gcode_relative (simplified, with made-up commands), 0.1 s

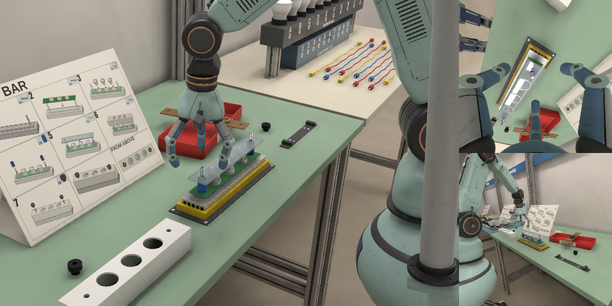R 384 157 130, 0 -1 -100, 100 -1 1, 91, tips 0 -54 146, 46 27 147, -46 27 147. Base. Camera -145 1024 647, 42 -79 -45, -87 -49 5

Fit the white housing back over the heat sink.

G91 G1 X-2.1 Y26.8 Z-1.5 A0.0 B0.0 C0.0 S91.6
